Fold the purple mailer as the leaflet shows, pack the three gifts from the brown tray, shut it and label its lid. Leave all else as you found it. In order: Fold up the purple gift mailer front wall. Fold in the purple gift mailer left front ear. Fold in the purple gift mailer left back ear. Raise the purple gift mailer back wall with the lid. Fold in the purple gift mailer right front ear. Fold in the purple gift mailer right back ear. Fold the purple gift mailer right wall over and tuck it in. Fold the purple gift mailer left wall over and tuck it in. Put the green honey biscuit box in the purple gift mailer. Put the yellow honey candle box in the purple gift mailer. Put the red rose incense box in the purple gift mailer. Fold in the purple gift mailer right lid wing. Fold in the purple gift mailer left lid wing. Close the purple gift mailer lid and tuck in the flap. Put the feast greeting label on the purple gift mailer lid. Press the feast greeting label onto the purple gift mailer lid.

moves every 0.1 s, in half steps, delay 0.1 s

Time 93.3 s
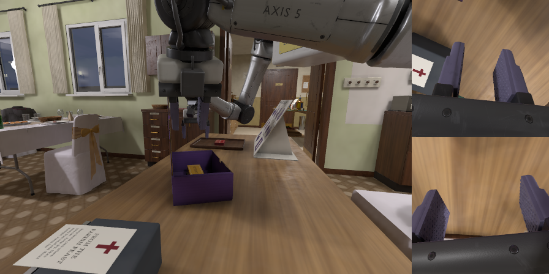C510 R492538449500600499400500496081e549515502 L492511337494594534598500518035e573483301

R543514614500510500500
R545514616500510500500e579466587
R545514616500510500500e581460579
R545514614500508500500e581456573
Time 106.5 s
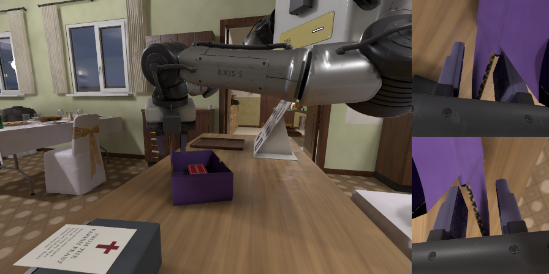C510 R468528428507594466402501482035e504481516 L481528357495594534598499518035e561490317

hold
hold
hold
hold
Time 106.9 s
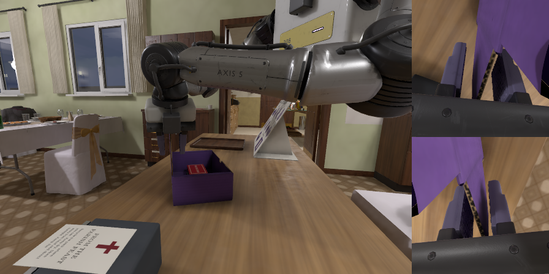C510 R468528428507594466402501482012e504481516 L481528357495594534598499518023e561490317

hold
hold
hold
hold
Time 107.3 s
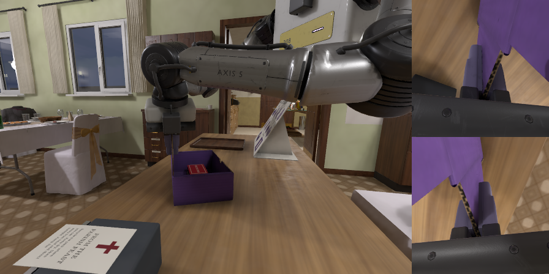C510 R468528428507594466402501482002e504481515 L481528357495594534598499518002e561490316

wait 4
R506500500500516500500 L506500502500484500500
R512500502500532502500 L512500504500468502500
R516500502500540502500 L516500506500460502500
R516502500500540500500 L514500506500460500500
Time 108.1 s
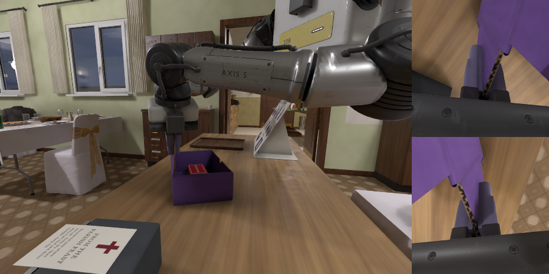C510 R469528428503594466400500493002e505481517 L482528357490594533596500529002e564491316

R512500498500542500500 L510500506500458500500
R512500498500542500500 L510500506500458500500
R512500496500542500500 L510500508500458500500
R512500496500540500500 L510500508500458500500
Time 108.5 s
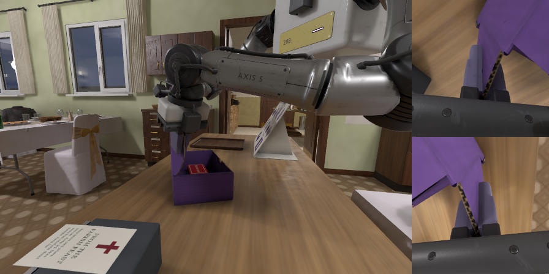C510 R472528428491594467403500525002e509485518 L485528359480594528581500558002e571496317

R512500494500540500500 L508500508500460500500
R510500494500542500500 L508500508500460500500
R510502492500542500500 L508500510500460498500
R510502492500540498500 L508500512500458498500e512524528
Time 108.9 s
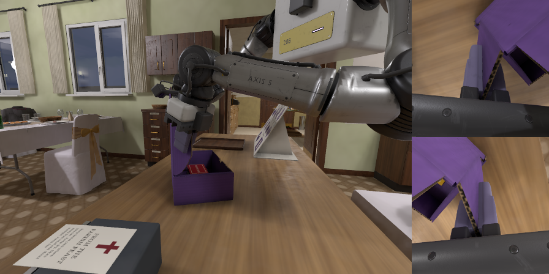C510 R474528427483594470413500549002e512488517 L487528360473594522564500577002e573499319

R510500492500540500500 L506500512500458500500e512524532
R510500492500540500500 L504500512500460500500
R508500490500540500500 L504500512500460500500
R506502488500540500500 L504500512500460500500
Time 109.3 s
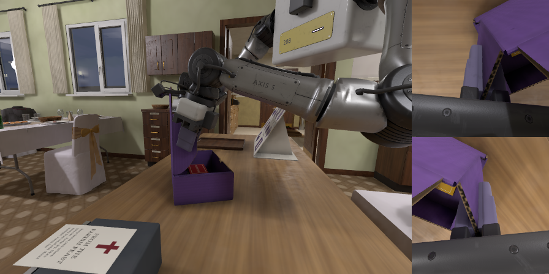C510 R477528426475594476431500572002e515493513 L488528362468594513539500592002e576503325

R506500488500540500500 L502500512500460500500
R506500490500540500500 L502500514500460500500
R506500488500540498500e506518468 L500500514500460498500
R506500488500540500500 L500500514500460500500
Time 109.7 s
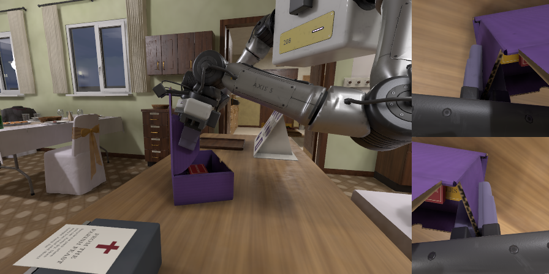C510 R478528423469594486458500591002e517499506 L489528365466594502506500600002e576508333

R508502490498536506500 L502502512500464506500
R510506492496530512500 L508504512498470512500
R516508494494524518500 L514508510498476520500
R518510496494520526500 L516510510498480526500
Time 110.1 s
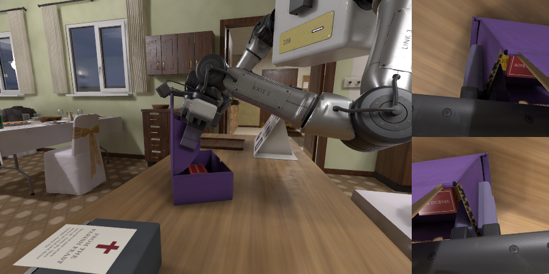C510 R480528421461592493482500598002e521503502 L490528367461592493482500598002e580511339

R522514500492512532500 L520514506496488532500
R522518502492504536500 L522516506494496536500
R522520504492500538500 L522520504494500538500
R522520504494500538500e536510524 L522520504494500538500
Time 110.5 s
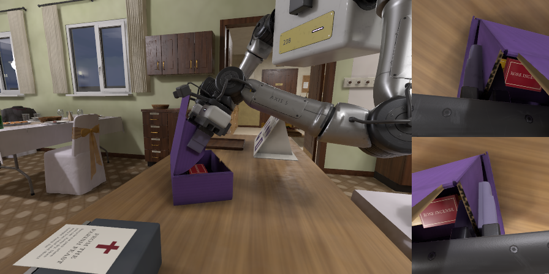C510 R484531421440580491488502599002e529506505 L493531369441580486475498597002e593515339

R520522504494500538500e534508520 L520522504494500538500
R518524504494500536500e534510516 L518524504494500538500
R516524504494500536500e536512512 L516526502494500538500
R514524502492502538500e534512506 L516526502494500538500
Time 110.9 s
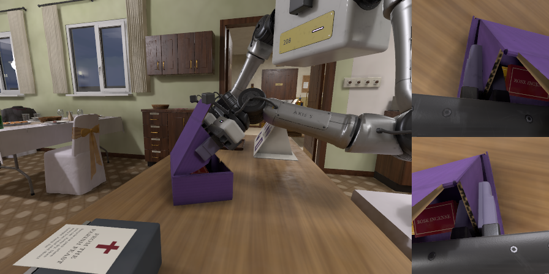C510 R487535422423563488488504599002e535507509 L497535369424563483476497597002e604516339

R512526502492502538500 L514526502494500538500
R510526502494500534500 L512526502494500536500e548506532
R506516502496500522500 L508518502496500522500
hold
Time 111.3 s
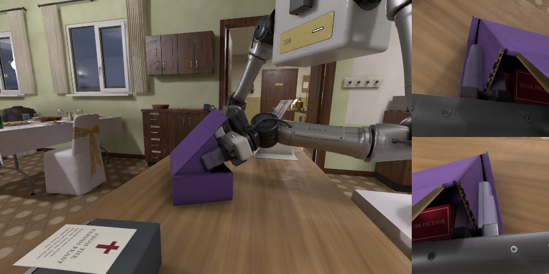C510 R490541423408537485486505599002e542510509 L500540370409537480477495597002e616518345

hold
hold
R500500500502500500520
hold
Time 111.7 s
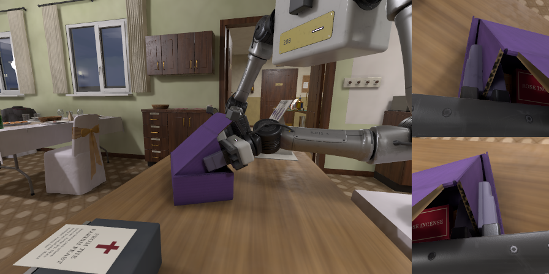C510 R490541423408536485486506599002e542510509 L500541370409536480477495597002e616518345

hold
hold
hold
hold
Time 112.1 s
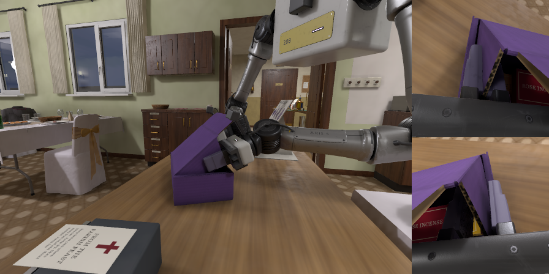C510 R490541422408536485486505599022e542510509 L500541370409536480477495597002e616518345

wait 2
R506498502
R520492504
R536486506
R550482508
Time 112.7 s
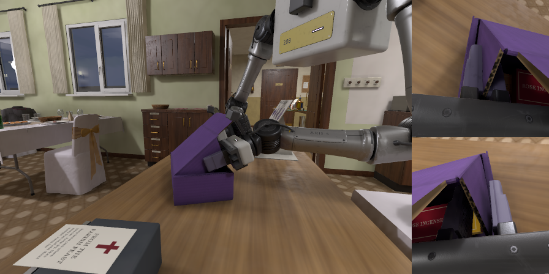C510 R493540423408536485486505599022e544510510 L500541370409536480477495597002e616518345

R554480512e522500516
R550480518e520496522
R532484538e514486538
R510490566e506470562
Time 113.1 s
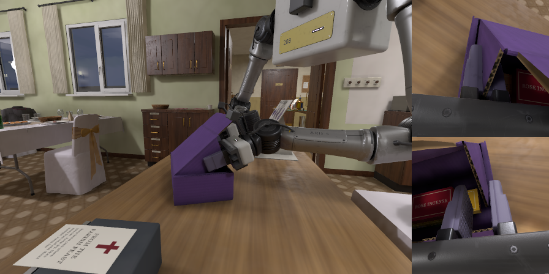C510 R503536426408536485486505599022e548509516 L500541370409536480477495597002e616518345

R491492588e495456580
R479486594e487446584 L498502502502500500500
R468482570504494496478e474444570
R450482532514480490500e452446548
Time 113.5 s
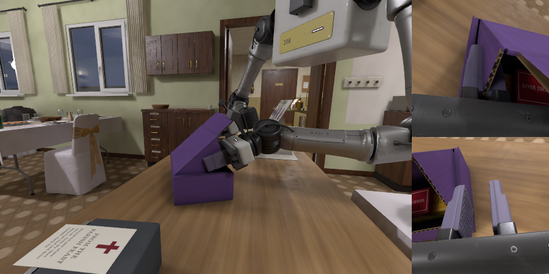C510 R501533443408537485486505599022e546499532 L500541370409536480477495597002e616518345

R432482502526468484500e430446530
R422480489532460480500e416440521
R418478491534456478500e412430517
R418478491534456476500e414426513
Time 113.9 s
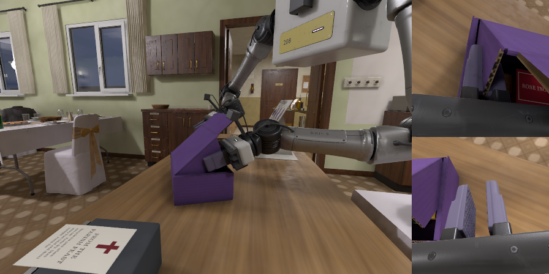C510 R487530444418551473463490592007e530487537 L500541370409536480477495597002e616518346

R418480493534456476500e416426505
R418480493534456476500e420428497
R424482489534456476500e424434485
R434486478532458476500e426446469
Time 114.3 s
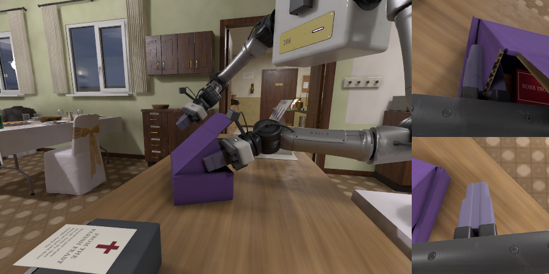C510 R470525443438570465434478572000e513472536 L500541370409536480477495597002e616518345

R454500454532456476500 L500502500
R475514426534456476500
R493524406534456478500
R501528396534456478500
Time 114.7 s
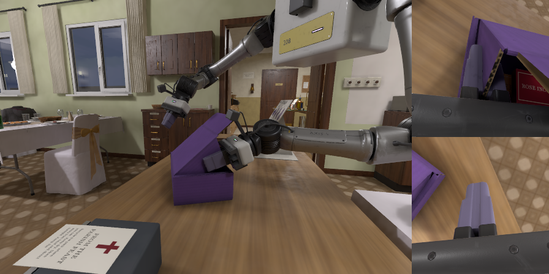C510 R462526434459585467415477547000e502468526 L500541370409536480477495597002e616518345

R503530396534456476500
R501528396534456476500
R505538402534458478500
R513556410530462480500
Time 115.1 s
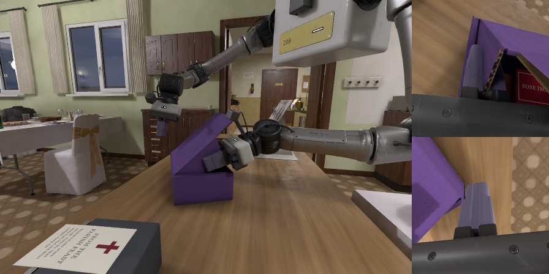C510 R462532410485597482401486508000e488470492 L500541370409536480477495597002e616518345

R525574426526468484500
R530584444522474488500
R536576464516480490500
R538558482e516520460
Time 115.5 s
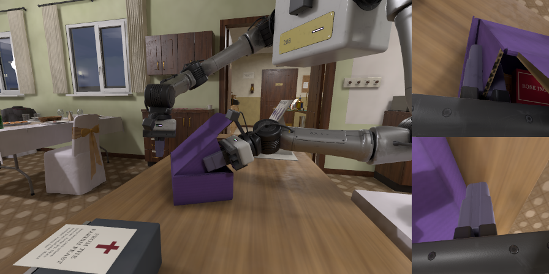C510 R466548396499600498401498485000e490476469 L500541370409536480477495597002e616518345

R530534498502496498500e510512490
R516514502
hold
hold
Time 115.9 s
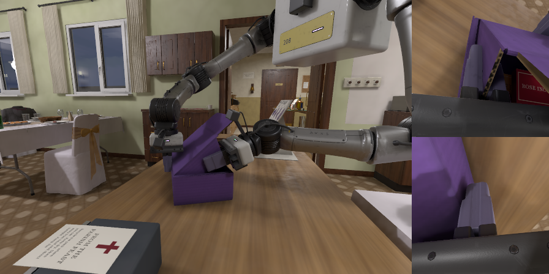C510 R471553394500600500402500482000e492477468 L500541370409536481477495597002e616518345

L500502500500500500520
hold
hold
hold
hold
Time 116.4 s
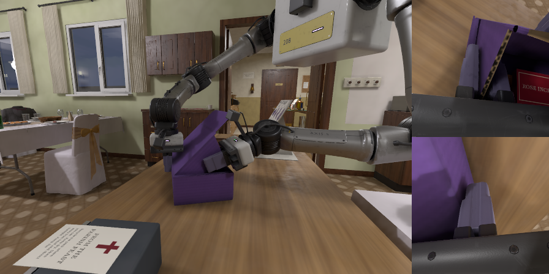C510 R471553394500600500402500482000e492477468 L500541370409536481477495597017e616518345

hold
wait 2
L502498500
L514494502
L528490506
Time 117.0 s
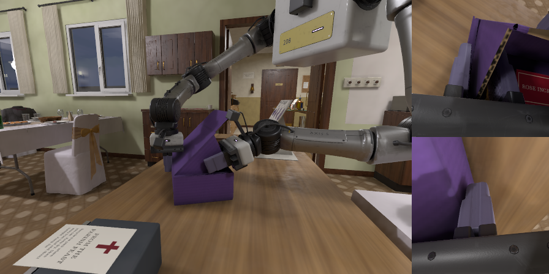C510 R471553394501600500402500482000e492477468 L500540370409536481477495597022e617518345

L546484510
L554480510
L556480504
L548482490
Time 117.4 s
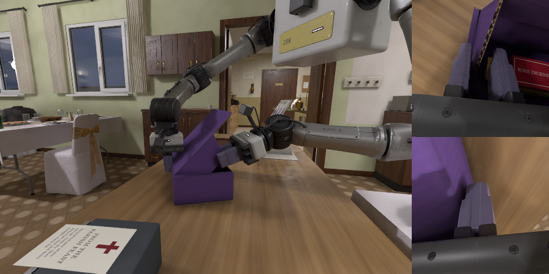C510 R471553395501600500402501482000e492477468 L511537372409536481477495597022e626516345

L538488458e536480454
L529492428
R500502498500500502500 L519488406500500500500
L511482412502500498478
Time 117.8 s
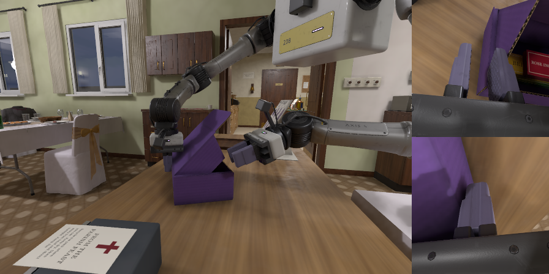C510 R471553394500600500402500482000e492477468 L517534359409536481477495597022e633511334

L498464452506504486500
L490450498510508470500e445474422
L484436526514512456500
L484428534516516450500
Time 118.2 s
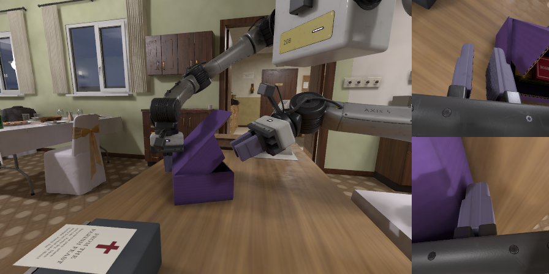C510 R471553394500600500402500482000e492477468 L516525355416553488481492598009e624506319

L486424536518518446500
L488424538518518446500
L488424542518518446500
L492430550518516448500
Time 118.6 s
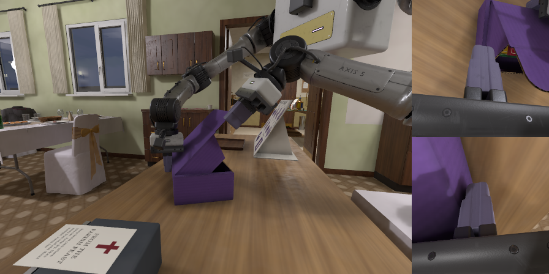C510 R471554394500600500402500482000e492477468 L513509362440580505488485598000e600503313

L495448572512512464500e386500537
L501468598506506482500
L507488616502502492500
L509498620
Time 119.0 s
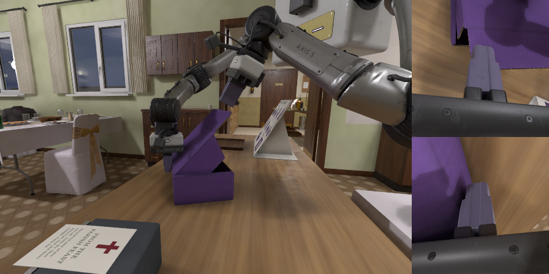C510 R471553394500600500402500482000e492477468 L513502380455589513491481598000e581506325

L509502614
L507504600
L500516570
L492526540
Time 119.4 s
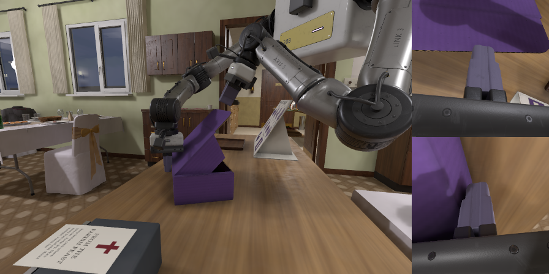C510 R471553394500600500402500482000e492477468 L515503399456589512491482598000e575509338

L492520516
hold
hold
hold
R500500500 L512528504
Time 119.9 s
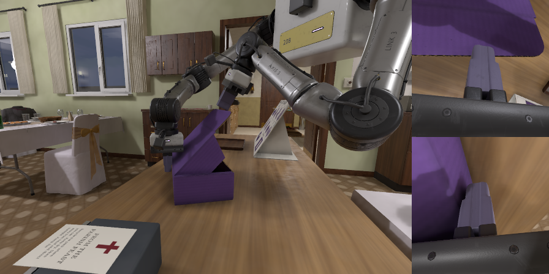C510 R471554395500600500402500482000e492477468 L513506403456589512491482598000e574510342

R500498500 L522554508
R502500500 L532568508
R504504500 L528566504e550512482
R504506500 L518570502e544508480
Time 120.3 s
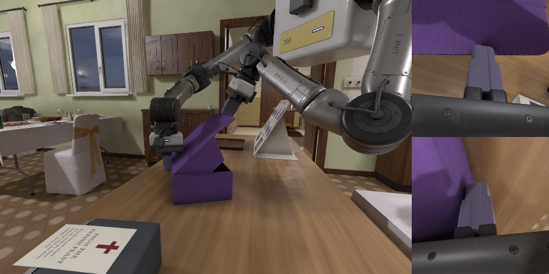C510 R471553395500600500402500482000e492477468 L519515404456589513491481598000e584513340

L508574500
R506508500 L500572498
L494564498
R506506500 L486554496
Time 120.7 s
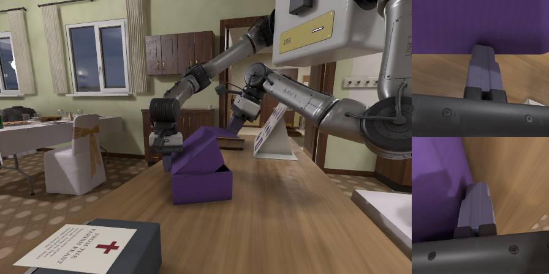C510 R471554394500600500402500482000e492478468 L521529404456589513491481598000e590514338

R504506500 L478546494
R504508500 L472540494
R504508500 L470536494
R504508500 L470530494
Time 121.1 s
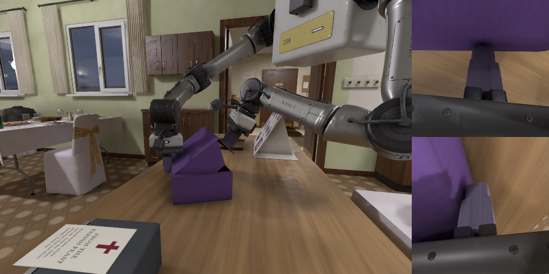C510 R471555394500600500402500482000e492478467 L517538404456589513491481598000e590514338

R504510500 L474526494
R504512502 L486520496
R504512502 L496518498
R504514502 L504512500
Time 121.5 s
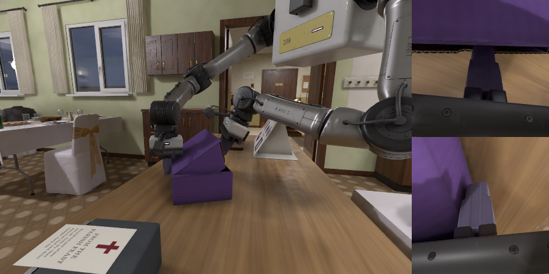C510 R471556394500600500402500482000e493479467 L512542403456589513491481598000e589514339

R504514500 L508508500500500500500
R504514500 L510506502
R504516500 L508508502
R504518502
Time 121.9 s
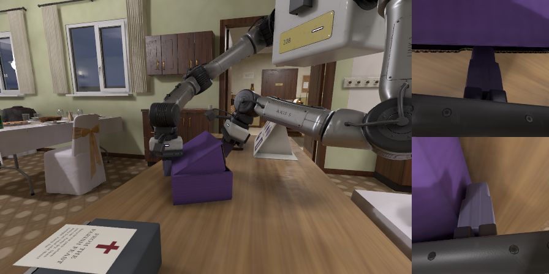C510 R471557394501600500402501482000e493479466 L514544403456589513491481598000e590514339

R504522502 L502502500
R504524502
R504526502
hold
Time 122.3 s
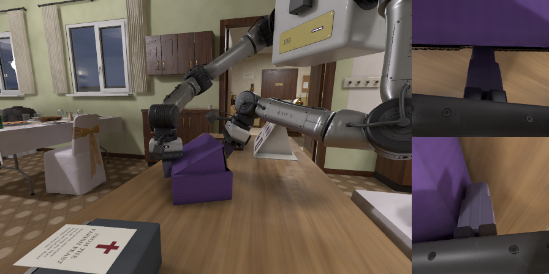C510 R471558394502600500402502482000e494480465 L514545403456589513491481598000e591514339

hold
hold
hold
L516480502e502500492
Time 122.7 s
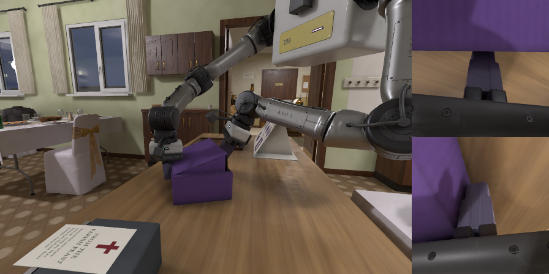C510 R471559394501600500402501482000e494480465 L514545403456589513491481598000e591514339

L530462504e506500490
L522442492500500494500
L498440478498498486500
L458448458496496476500
